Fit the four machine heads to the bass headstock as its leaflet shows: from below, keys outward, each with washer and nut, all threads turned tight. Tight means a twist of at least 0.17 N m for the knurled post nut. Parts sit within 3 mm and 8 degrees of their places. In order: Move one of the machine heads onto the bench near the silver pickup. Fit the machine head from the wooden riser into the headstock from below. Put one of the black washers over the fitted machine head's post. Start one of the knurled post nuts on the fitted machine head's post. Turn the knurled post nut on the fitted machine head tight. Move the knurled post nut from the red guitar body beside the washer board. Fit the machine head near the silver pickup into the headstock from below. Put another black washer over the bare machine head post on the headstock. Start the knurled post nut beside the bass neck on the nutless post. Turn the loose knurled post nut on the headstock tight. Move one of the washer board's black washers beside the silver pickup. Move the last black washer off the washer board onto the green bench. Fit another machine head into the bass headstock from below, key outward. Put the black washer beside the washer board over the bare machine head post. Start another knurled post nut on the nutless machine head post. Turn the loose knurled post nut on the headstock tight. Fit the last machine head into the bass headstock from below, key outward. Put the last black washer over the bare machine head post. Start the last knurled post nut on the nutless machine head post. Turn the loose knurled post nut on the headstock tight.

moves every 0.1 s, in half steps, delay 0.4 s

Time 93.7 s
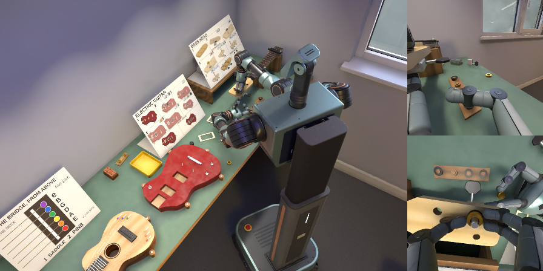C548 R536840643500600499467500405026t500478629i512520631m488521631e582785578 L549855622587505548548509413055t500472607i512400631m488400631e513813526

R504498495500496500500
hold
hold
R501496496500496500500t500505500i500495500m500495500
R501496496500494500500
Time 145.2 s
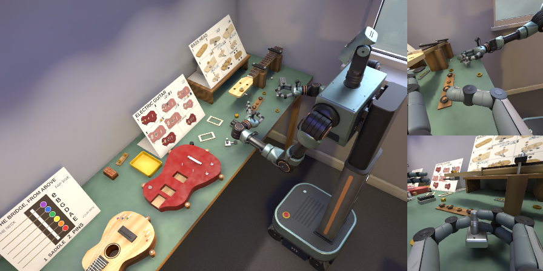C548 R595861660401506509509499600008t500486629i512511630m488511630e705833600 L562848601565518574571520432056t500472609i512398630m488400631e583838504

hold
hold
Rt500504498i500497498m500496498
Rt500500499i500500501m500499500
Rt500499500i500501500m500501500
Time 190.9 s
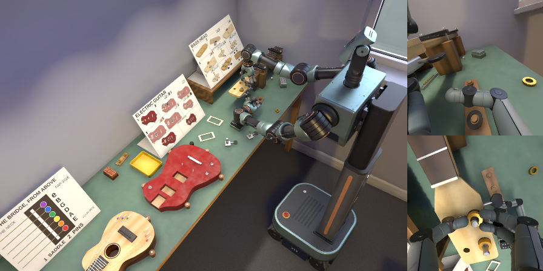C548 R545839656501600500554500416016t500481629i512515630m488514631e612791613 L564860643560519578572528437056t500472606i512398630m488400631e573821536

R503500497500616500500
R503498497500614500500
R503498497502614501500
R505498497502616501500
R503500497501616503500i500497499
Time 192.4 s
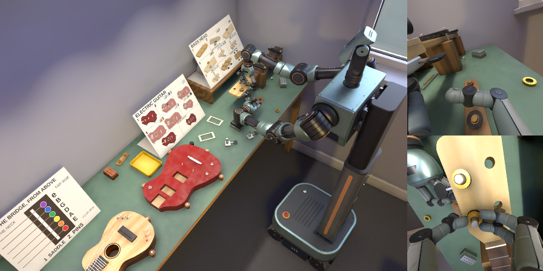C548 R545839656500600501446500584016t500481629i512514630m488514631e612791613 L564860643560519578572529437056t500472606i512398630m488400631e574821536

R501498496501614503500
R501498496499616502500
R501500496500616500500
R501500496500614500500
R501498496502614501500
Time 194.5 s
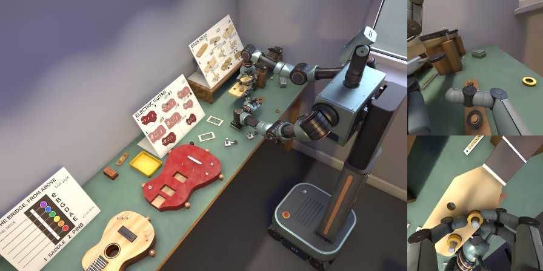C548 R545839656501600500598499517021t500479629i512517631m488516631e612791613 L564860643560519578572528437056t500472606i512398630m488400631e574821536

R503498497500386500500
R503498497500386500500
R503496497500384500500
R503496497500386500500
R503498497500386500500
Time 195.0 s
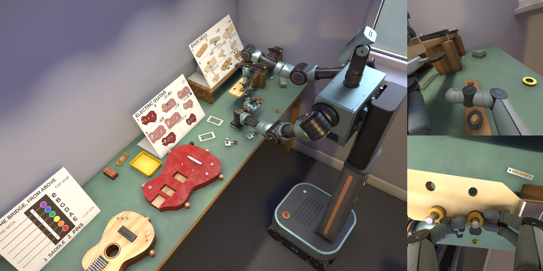C548 R545839656500600500535499594026t500478629i512521631m488521631e612791613 L564860643560519578572529437056t500472606i512398630m488400631e574821536

R503498497500388500500
R503496497501384498500
R503496497501386498500
R504496495500386500500
R503496497498386499500
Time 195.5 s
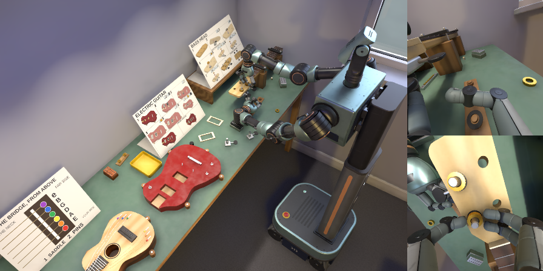C548 R545839656500600501437500578026t500478629i512521631m488521631e612791613 L564860643560519578573529437056t500472606i512398630m488400631e574821536

R503496497498386499500
R503496497500386500500
R503498497500386500500
R503496497500384500500
R503496497500386500500
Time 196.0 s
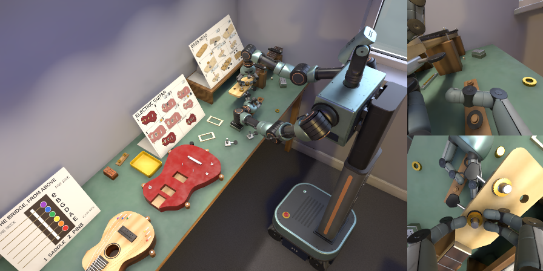C548 R545839656500600500401500484026t500478629i512521631m488521631e612791613 L564860643560519578572529437056t500472606i512398630m488400631e574821536

R503496497500386500500
R503498497500388500500
R503496497500388500500
R503496497500386500500
R503496497500394500500
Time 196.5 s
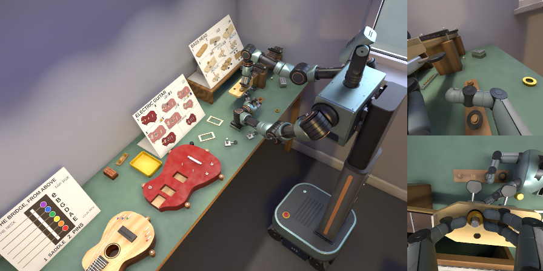C548 R545839656500600500464500407026t500478629i512521631m488521631e612791613 L564860643560519578572529437056t500472606i512398630m488400631e574821536

R504498495500432500500
hold
hold
R503496497
hold
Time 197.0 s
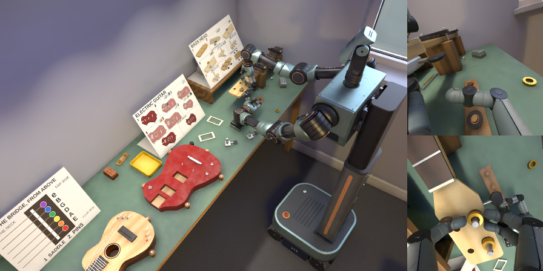C548 R545839656500600500561500421026t500478629i512521631m488521631e612790614 L564860643560519578572529437056t500472606i512398630m488400631e574821536

hold
hold
R505496497
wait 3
R503496497502496501500t500506500i500495500m500495500
R503498497502492501500
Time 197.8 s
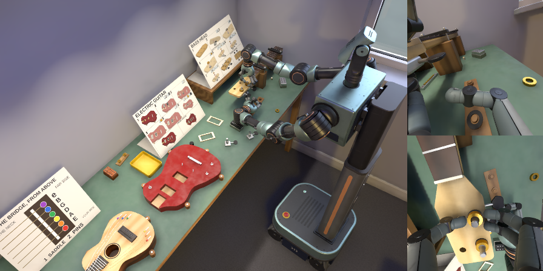C548 R545839656500600500569500427026t500478629i512521631m488521631e612791613 L564860643560519578572529437056t500472606i512398630m488400631e574821536

R504498495500494500500t500505500i500495500m500495500
R504500495500504500500t500499500
R504500495500546500500t500504497i500496498m500495498
R504500495500588500500t500511493i500492495m500491495
R503498497500610500500t500515491i500489494m500488493
R503498497500614500500t500511494i500492495m500492495
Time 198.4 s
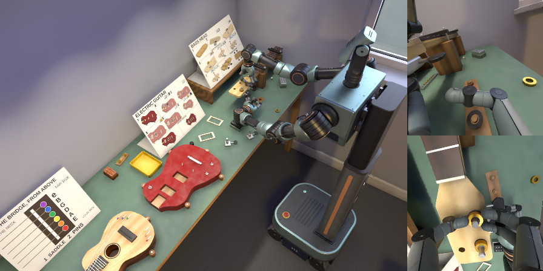C548 R546839656500600501571500430018t500482630i512517631m488517631e613791613 L564860643560519578572529437056t500472606i512398630m488400631e574821536

R503498497502616501500t500509495i500493496m500493496
R503498497502616501500t500510494m500492495
R503498497502616501500t500511494i500491495m500491495
R503498497502616501500t500509495i500493496m500492496
R503498497502614501500t500510494i500492495m500491495
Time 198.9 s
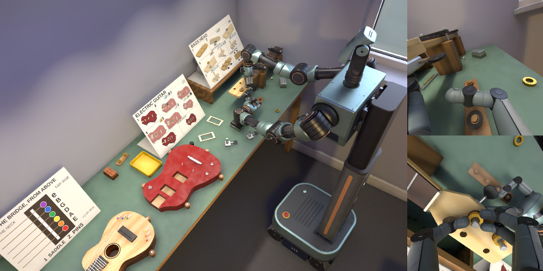C548 R546839656501600500506500400015t500483628i512515630m488515630e612791613 L564860643560519578572529437056t500472606i512398630m488400631e574821536

R503498497501616503500t500511494
R503498497499614502500
R503496497500616500500t500509495i500493496m500492495
R503496497500614500500t500510495i500492496m500491495
R503498497502616501500t500509495m500492495
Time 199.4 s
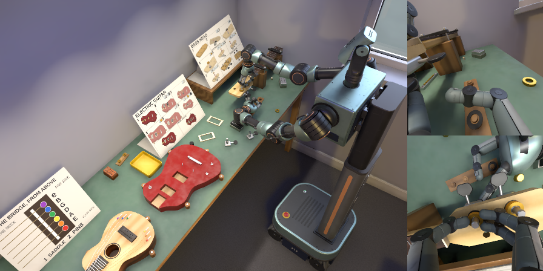C548 R546839656501600501416501445016t500483628i512515630m488515630e612791613 L564860643560519578572529437056t500472606i512398630m488400631e574821536

R503498497502616501500t500510495m500491495
R503496497502618501500t500509495m500492495
R503496497500616500500t500510495m500491495
R503498497500614500500
R503498497502616501500
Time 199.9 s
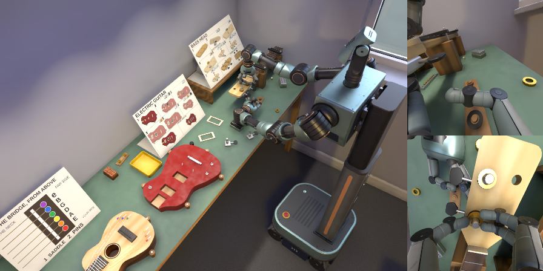C548 R546839656500600500410500544016t500483628i512515630m488516630e613791613 L564860643560519578572529437056t500472606i512398630m488400631e574821536

R503496497502614501500
R505496497500614500500
R505498497499614502500
R505498497502612501500
R505498497502616501500t500508496i500493496m500492495
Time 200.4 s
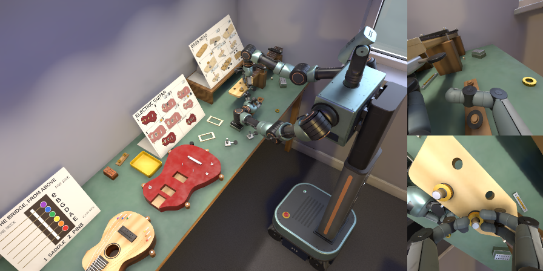C548 R545839656501600501495499600016t500483628i512515630m488516630e612791613 L564860643560519578572529437056t500472606i512398630m488400631e574821536

R503498497500616500500t500509496i500492496
R505498497500616500500t500510495m500491494
R505498497502616501500i500491495
R503498497502606501500
R503496497500570500500
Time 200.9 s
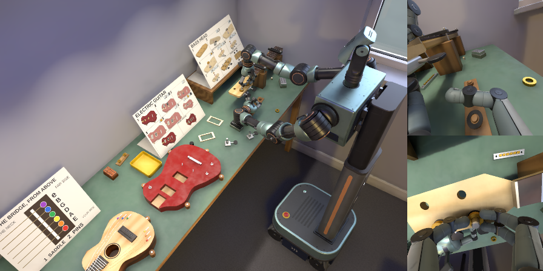C548 R545840656501600501583499555016t500483628i512515630m488516630e613791613 L564860643560519578572529437056t500472606i512398630m488400631e574821536

R503496497500526500500t500508496i500492496m500492495
Rt500506497i500494497m500494496
hold
Rt500504498i500496497m500495497
Rt500502499i500498499m500498499
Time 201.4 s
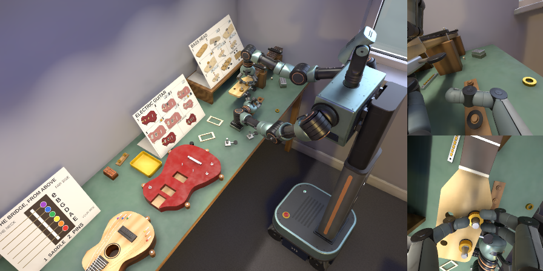C548 R545840656501600500594499467015t500483628i512515630m488516630e612791613 L564860643560519578573529437056t500472606i512398630m488400631e574821536

R503496497499492502500t500499500i500501500m500501500
R503496497500454500500t500498500i500502500m500502500
R505496497500412500500t500497500i500504500m500504500
R504498495500390500500t500497500
R504498495500388500500
R503498497500386500500t500498500
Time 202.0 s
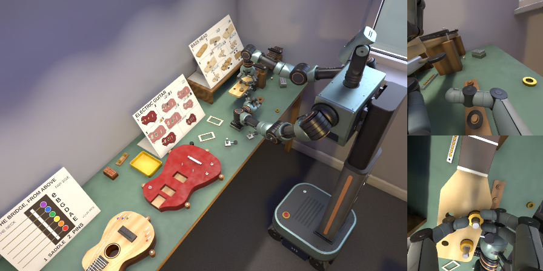C548 R545839656500600500596500470017t500482628i512516630m488516630e612791613 L564860643560519578573529437056t500472606i512398630m488400631e574821536

R503496497500388500500t500499500i500501500m500501500
R503496497500388500500t500500501i500501500m500501500
R503496497500384500500t500500501
R503498497500384500500
R503498497500386500500i500501500
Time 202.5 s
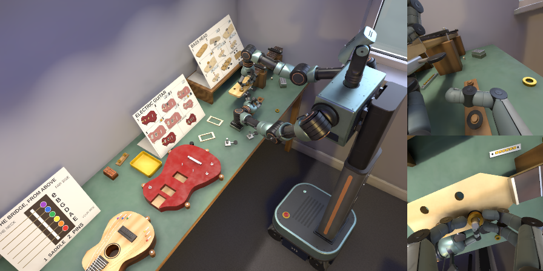C548 R546840656500600500577499564025t500478628i512519630m488520630e613791613 L564860643560519578573529437056t500472606i512398630m488400631e574821536

R503496497501384498500
R503496497501386498500
R503496497498386499500
R503496497498388499500
R503496497500386500500
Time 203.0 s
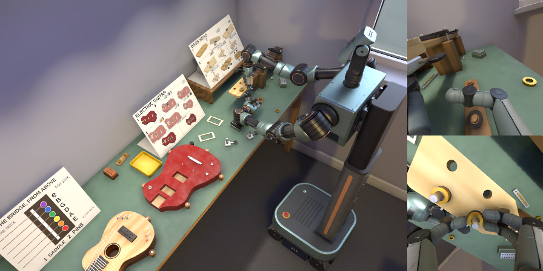C548 R545840656500600501484500599026t500478629i512520630m488521631e613792613 L564860643560519578573529437056t500472606i512398630m488400631e574821536

R503498497500384500500
R503498497500386500500
R503496497500388500500
R503496497500386500500
R503496497500386500500
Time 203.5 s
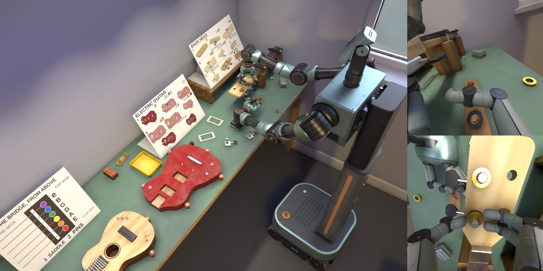C548 R545839656501600500406500535026t500478629i512521630m488521631e612791613 L564860643560519578573529437056t500472606i512398630m488400631e574821536

R505496497500384500500
R505498497501386498500
R503498497501386498500
R501496496500386500500
R503496497500386500500
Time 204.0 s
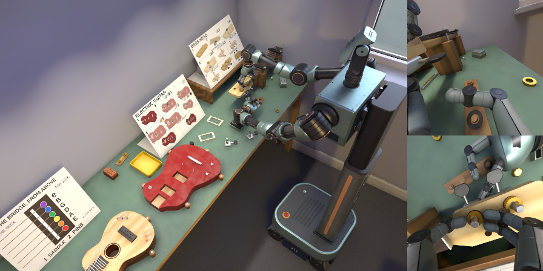C548 R545839656500600500422500438026t500478629i512521630m488521631e613791613 L564860643560519578573529437056t500472606i512398630m488400631e574821536

R503496497500386500500
R503496497500386500500
R503496497500396500500
R503498497501432498500
R503498497501476498500
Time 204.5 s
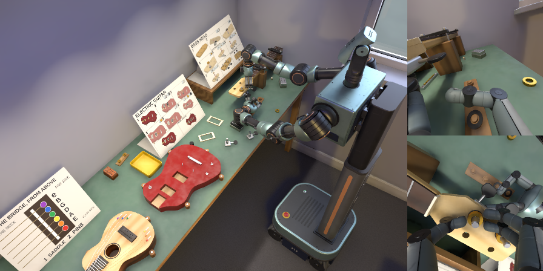C548 R546839656500600501515501401026t500478629i512521630m488521631e613791613 L564860643560519578573529437056t500472606i512398630m488400631e574821536

R503496497500496500500
hold
hold
R503498497500496500500t500505500i500496500m500496500
R503498497500492500500m500495500
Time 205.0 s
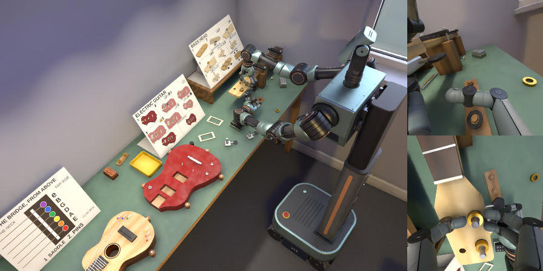C548 R545839656501600501569500428026t500478629i512521630m488521631e612791613 L564860643560519578573529437056t500472606i512398630m488400631e574821536

R503498497t500505500i500496500m500495500
R504498495500506500500t500498500i500495500m500495500
R504498495500546500500m500499500
R504500495502588501500t500503498i500499499m500498499
R503498497502610501500t500511494i500496497m500494496
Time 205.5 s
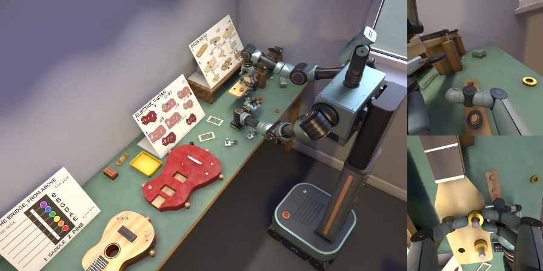C548 R545839656501600500572500430020t500481630i512518630m488517631e612791613 L564860643560519578573529437056t500472606i512398630m488400631e574821536

R503498497502614501500t500515491i500491494m500488493
R503496497499612502500t500514492i500489494
R503496497501616503500t500514493i500488494m500487493
R503496497502616501500
R503496497500616500500t500513493
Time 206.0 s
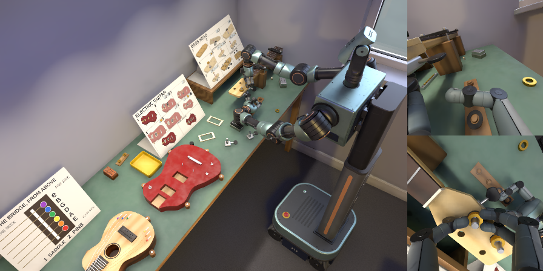C548 R546840656501600500516500401016t500482628i512515630m488515630e613791613 L564860643560519578573529437056t500472606i512398630m488400631e574821536

R503496497500614500500m500487493
R503496497502614501500t500512494i500489495m500488494
R503498497502616501500t500511494
R503498497502614501500i500490495m500489494
R503498497500614500500t500511495
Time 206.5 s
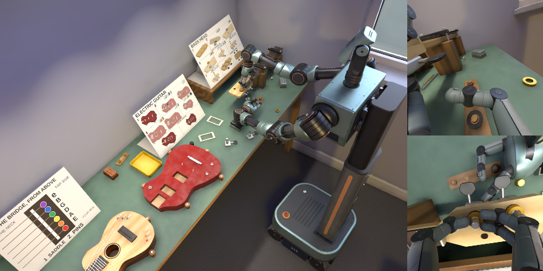C548 R546840656500600500423500436015t500483629i512515630m488515631e613791613 L564860643560519578573529437056t500472606i512398630m488400631e574821536

R503498497500614500500t500510495i500491495m500490494
R503498497502616501500
R503498497502614501500
R503498497500616500500
R503498497500616500500
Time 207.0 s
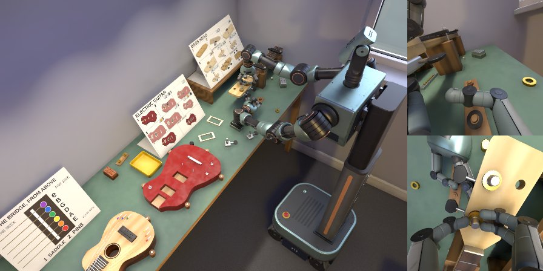C548 R546840656501600500407500536015t500483629i512515630m488515631e613791613 L564860643560519578573528437056t500472606i512398630m488400631e574821536

R503498497502614501500
R503498497502616501500
R503498497500614500500
R503498497500614500500
R503498497502614501500
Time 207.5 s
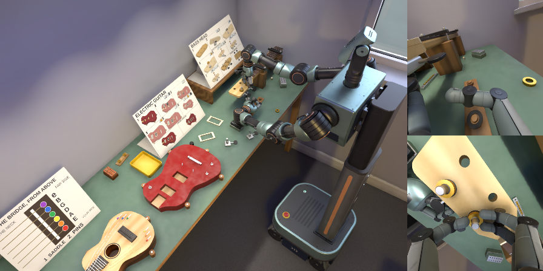C548 R546840656501600500484500599015t500483629i512515630m488515631e612791613 L564860643560519578573528437056t500472606i512398630m488400631e574821536

R503498497502616501500
R503498497501614503500
R503498497499616502500
R503498497500614500500
R503498497500608500500
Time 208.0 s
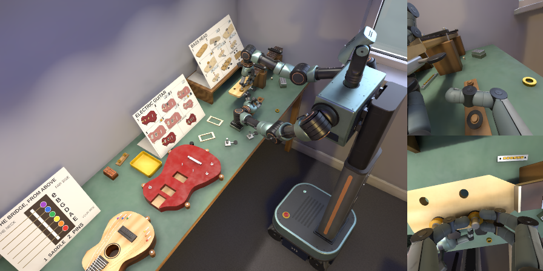C548 R545840656501600501577499564015t500483629i512515630m488515631e612791613 L564860643560519578573528437056t500472606i512398630m488400631e574821536

R503498497502568501500
hold
R503496497500504500500
hold
hold
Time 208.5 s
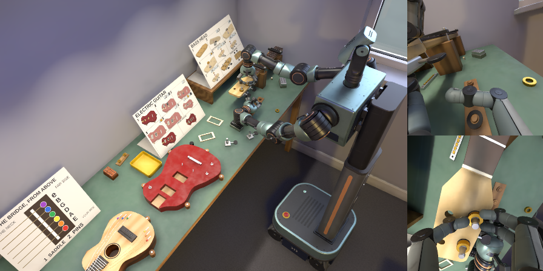C548 R546840656501600500595500470015t500483629i512515630m488515631e613791613 L564860643560519578573528437056t500472606i512398630m488400631e574821536

Rt500507497i500493497m500492496
R503496497502492501500t500502499i500498499m500497499
R503496497500454500500t500499500i500501500m500501500
R503498497500412500500t500498500i500502500m500502500
R503498497500390500500t500497500i500504500m500504500
R503496497500388500500t500496500i500504500m500504500
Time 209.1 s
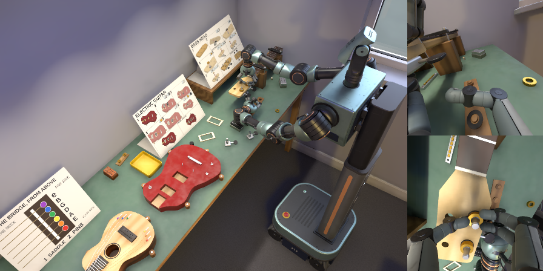C548 R546840656501600500594499465015t500483629i512515630m488515631e612791613 L564860643560519578573529437056t500472606i512398630m488400631e574821536

R505496497500386500500m500504500
R505496497500386500500t500499500i500502500m500503500
R503498497500386500500
R503496497498386499500i500501500
R503496497498386499500
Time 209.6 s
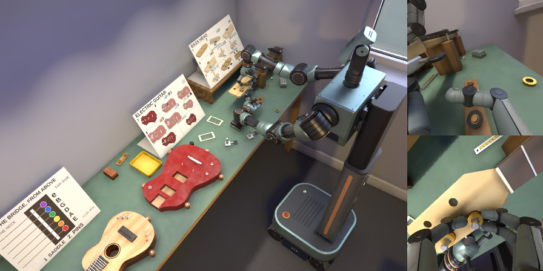C548 R545840656501600501593499538023t500479629i512518630m488518631e612791613 L564860643560519578573528437056t500472606i512398630m488400631e574821536

R503496497500386500500
R503498497500384500500
R504498495500386500500
R503496497500386500500
R503496497500386500500
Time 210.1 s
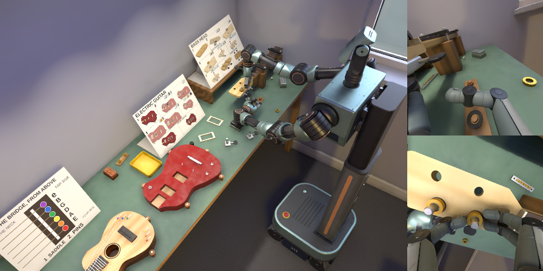C548 R546840656501600500514500599026t500478629i512520631m488521631e613791613 L564860643560519578573528437056t500472606i512398630m488400631e574821536

R503496497500386500500
R503498497500386500500
R503498497500386500500
R503496497500386500500
R503496497501388498500
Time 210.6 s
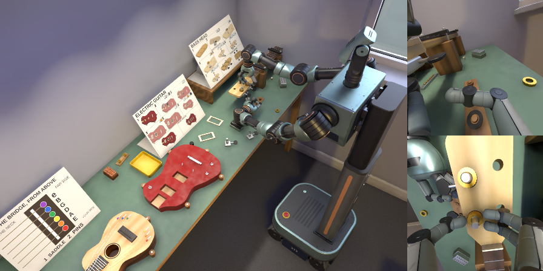C548 R546840656500600500421500561026t500478629i512521631m488521631e613791613 L564860643560519578573528437056t500472606i512398630m488400631e574821536

R503496497501386498500
R503496497500386500500
R503496497498384499500
R503498497500390500500
R503496497500426500500
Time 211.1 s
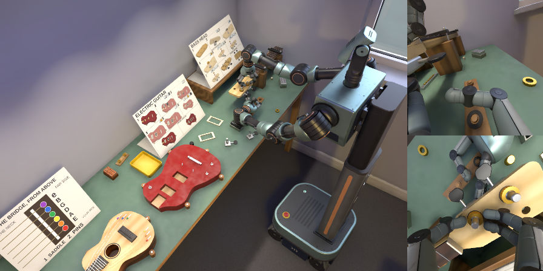C548 R546840656501600501408501462026t500478629i512521631m488521631e613791613 L564860643560519578573528437056t500472606i512398630m488400631e574821536

hold
hold
hold
R503498497500496500500t500505500i500495500m500494499
R503498497500492500500
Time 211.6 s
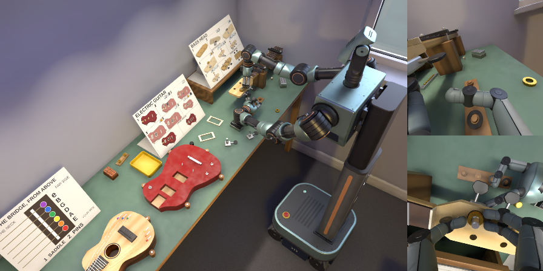C548 R546840656500600500475500403026t500478629i512521631m488521631e613791613 L564860643560519578573528437056t500472606i512398630m488400631e574821536

Rt500505500i500495500
R503498497502506501500t500499500i500498500m500498500
R504498495502546501500t500502498i500497498m500498499
R504498495500590500500t500509495i500493496m500493496
R503498497500610500500t500511494i500492496m500492496
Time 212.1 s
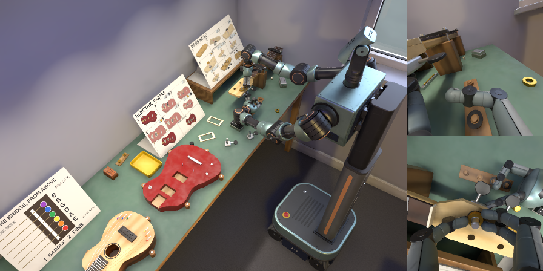C548 R546840656501600500480500402018t500481629i512517631m488516630e613791613 L564860643560519578573528437056t500472606i512398630m488400631e574821536

R503496497502614501500m500492496
R503496497502616501500t500510494i500491495m500491495
R503498497501616503500t500511493m500490495
R503496497501618503500t500512492i500490494m500489494
R503496497500618500500t500514493i500488495m500487494
